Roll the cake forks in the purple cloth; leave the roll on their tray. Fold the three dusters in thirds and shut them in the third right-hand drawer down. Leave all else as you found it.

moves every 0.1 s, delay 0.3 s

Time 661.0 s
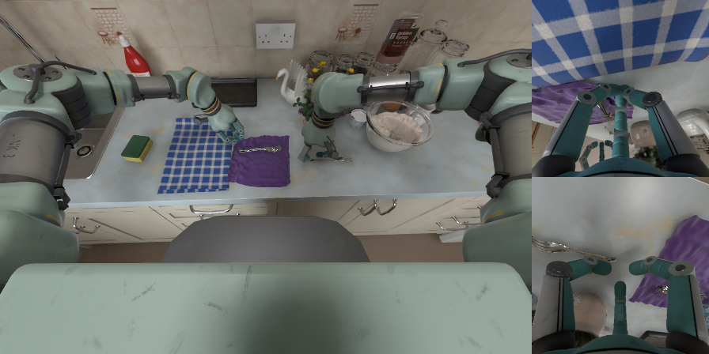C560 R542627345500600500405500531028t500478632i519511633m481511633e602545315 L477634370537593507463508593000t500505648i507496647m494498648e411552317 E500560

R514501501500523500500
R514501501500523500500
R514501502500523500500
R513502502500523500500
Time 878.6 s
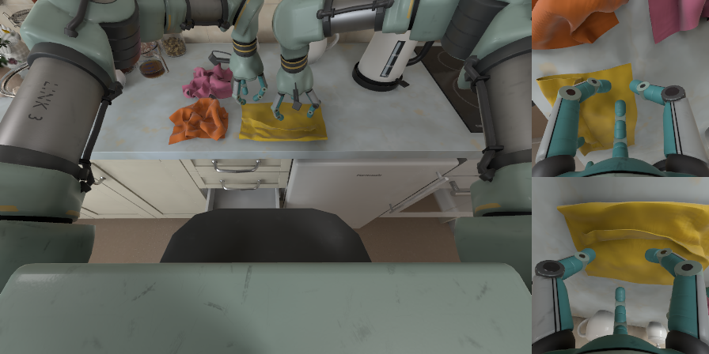C560 R523597363516598515414507550079t500452647i541524646m459524647e574520322 L488601384497600506452493587024t500520645i517490644m483490644e448526324 E500560

R489507489 L498499499497483498500
R490507489 L497499499497483498500
R492509492 L498499499498489498500
R495512495
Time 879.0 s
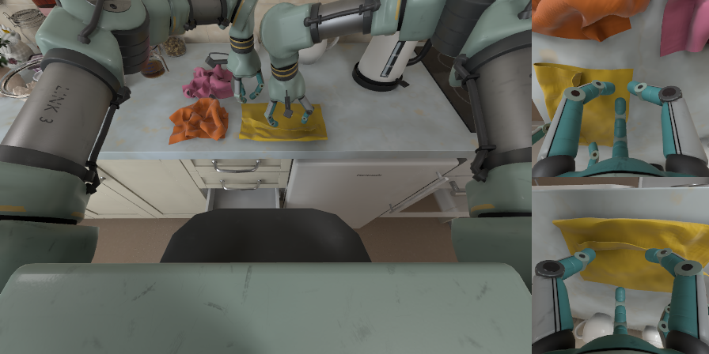C560 R519600360517597515414507550079t500452647i541524646m459524647e570520322 L487601384498600502434498576030t500524646i519488646m480489646e449528324 E500560

R498514498
R499514500
R503509504 L499499498500500500500
R507504508
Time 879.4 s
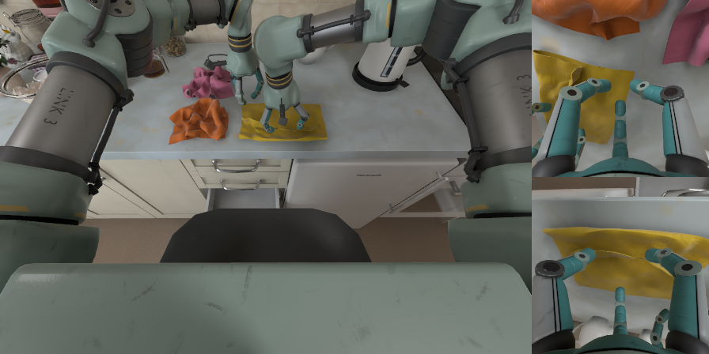C560 R517604358517597515414507550079t500452647i541524646m459524647e569523323 L486601385500600500429500571032t500524647i521488646m479488646e450529325 E500560

R510500511
R511499512
R511499512
R511499512
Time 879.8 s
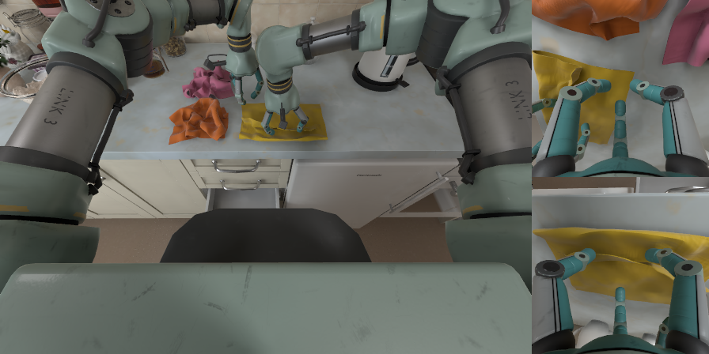C560 R519607361517598515414507550079t500452647i541524646m459524647e569525324 L486601385500600500429500571032t500524647i521488646m479488646e450529325 E500560

R514498509
R519498506
R522498503
R524499501
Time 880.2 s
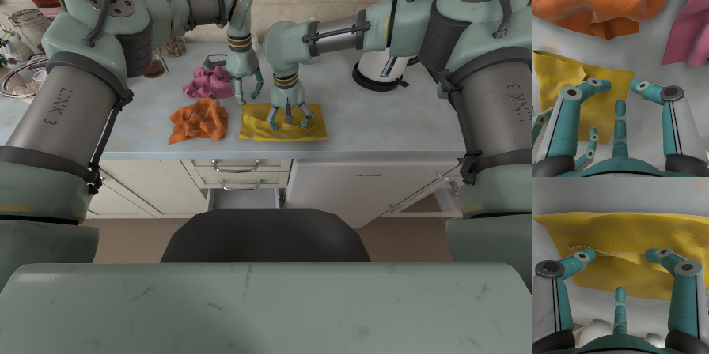C560 R524607366517598515414507550079t500452647i541524646m459524647e572527324 L486601385500600500429500571032t500524647i521488646m479488646e450529325 E500560

R524499501
R524499501 L500498498
R523499502
R523499502
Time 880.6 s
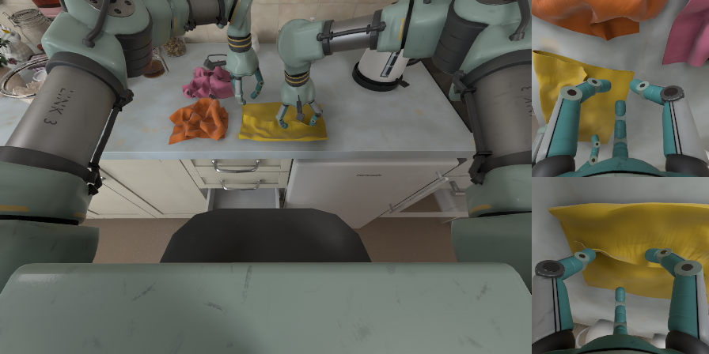C560 R532607367517598515414507550079t500452647i541524646m459524647e578527323 L486601385500600500429500571032t500524647i521488646m479488646e450529325 E500560

R523499502
R524498501
R524498501
R524498501
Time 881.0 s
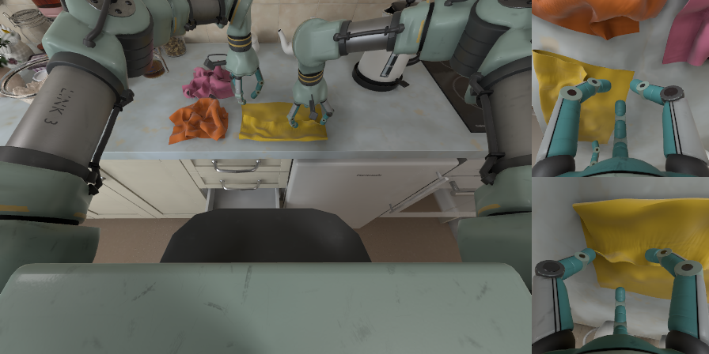C560 R539607368517598515414507550079t500452647i541524646m459524647e585528321 L486601385500600500429500571032t500524647i521488646m479488646e450529325 E500560

R522498502
R520499503
R519499504
R518499504
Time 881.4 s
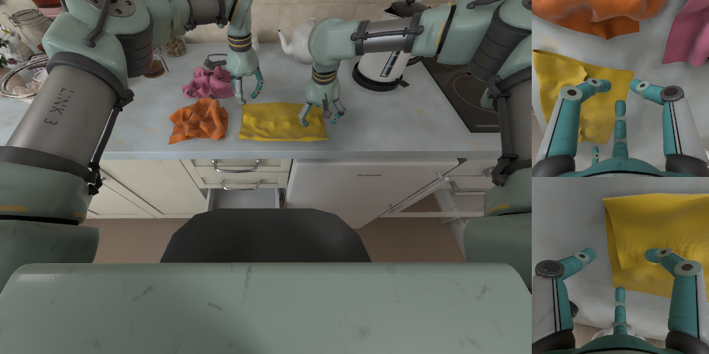C560 R548607369517598515414507550079t500452647i541524646m459524647e591528319 L486601385500600500429500571032t500524647i521488646m479488646e450529325 E500560

R518498504
R517497504
R514492506
R510487509
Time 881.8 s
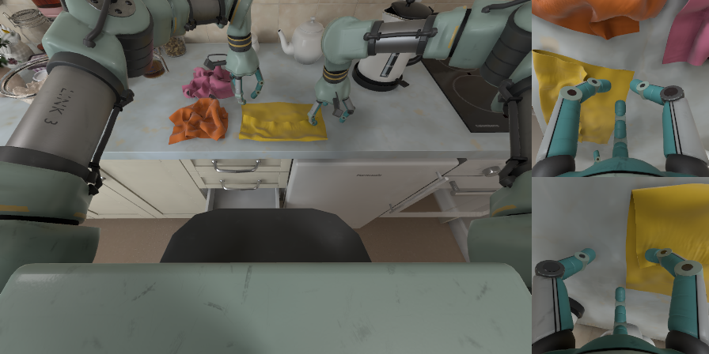C560 R554607370517598515414507550079t500452647i541524646m459524647e595529317 L486601385500600500429500571032t500524647i521488646m479488646e450529325 E500560

R506482511
R505481511
R503486507
hold
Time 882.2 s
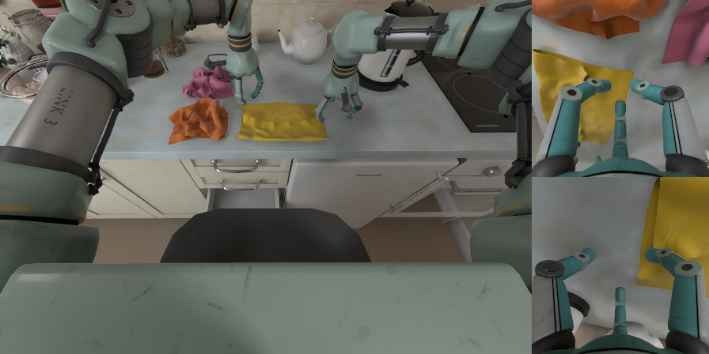C560 R558603374517598515414507550079t500452647i541524646m459524647e597529316 L486601385500600500429500571032t500524647i521488646m479488646e450529325 E500560

hold
hold
hold
hold
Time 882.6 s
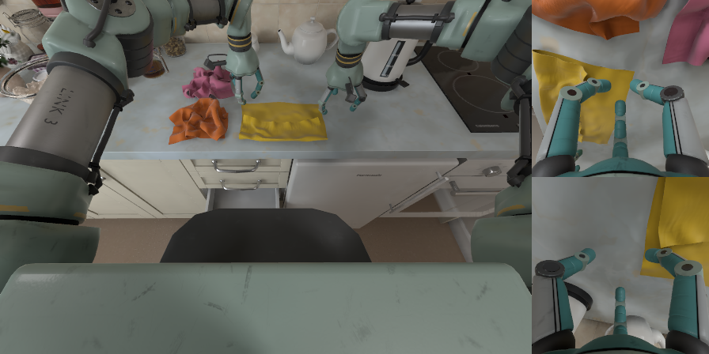C560 R559601376517597515414507550079t500452647i541524646m459524647e597528316 L486601385500600500429500571032t500524647i521488646m479488646e450529325 E500560

L498499497
L498499496
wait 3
R495499502499507502500t500504500i496498500m504498500 L499500498500499500500
R491499505499513504500t500512500i490494500m511494500 L499501498500498500500
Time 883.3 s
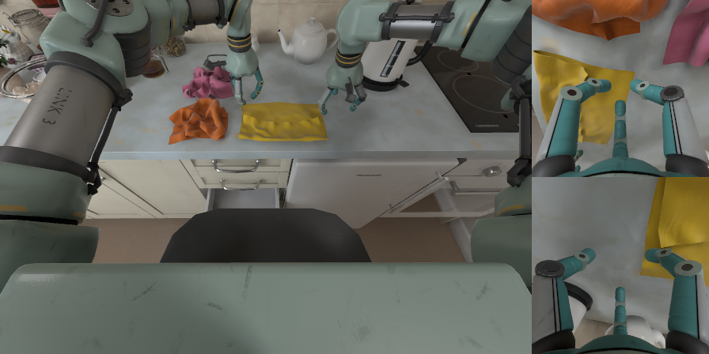C560 R559601376517597515414507550079t500452647i541524646m459524647e597528316 L486601384500600500429500571032t500524647i521488646m479488646e449529325 E500560

R488500507498518506500t500512499i490494500 L499502499500497500500
R488500507498519506500t500513499i490494500m511494500 L499502499500497500500
R488500506498520506500t500513500i490494500m511494500 L500502499
R488500506498520506500t500511500i490494500m510494500 L500501498500498500500
